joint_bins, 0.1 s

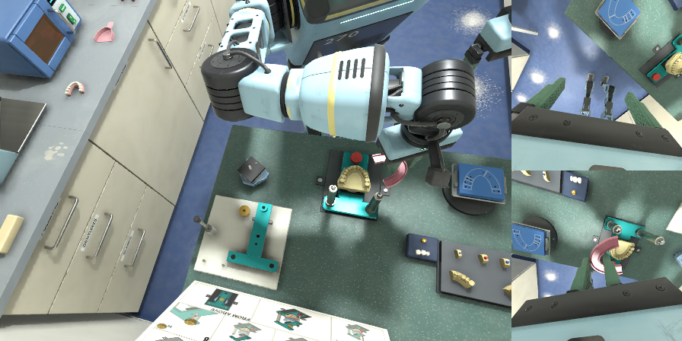R joints 141 23 -93 86 110 -96 64, 525 -91 160, 0 1 -100, 0 -100 -1, 23. L joints 145 31 -83 106 -62 102 -101, 420 112 214, 0 0 -100, 0 -100 0, 110. Torso joints 376. Base. Camera 725 -340 733, -43 -4 -90, 24 96 -15

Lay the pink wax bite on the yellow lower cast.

127 132 130 134 128 127 97 47 128 128 128 128 128 128 128 255 128 128 128 128
